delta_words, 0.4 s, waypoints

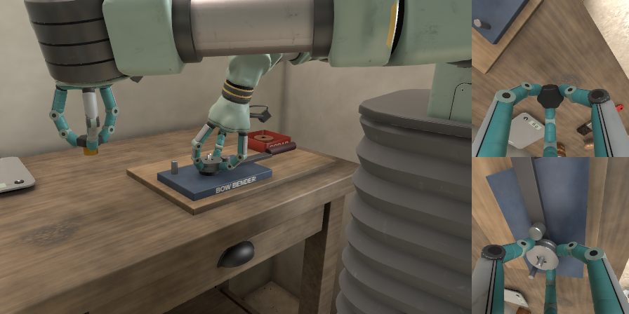R -35 271 772, -25 96 13, 2 14 -99, 45, tips 0 -36 146, 14 10 141, -33 20 147. L -246 184 628, 0 100 0, 47 0 -88, 32, tips 0 23 145, 20 -12 145, -21 -12 146. Base. Camera 331, 1 32 95, 100 -3 0

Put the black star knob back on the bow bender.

R right 0 tipaway 0 open 4t500497500i503502500m498502500 L right 0 tipaway 0 close 14t498471484i465519474m540524465 B500500500
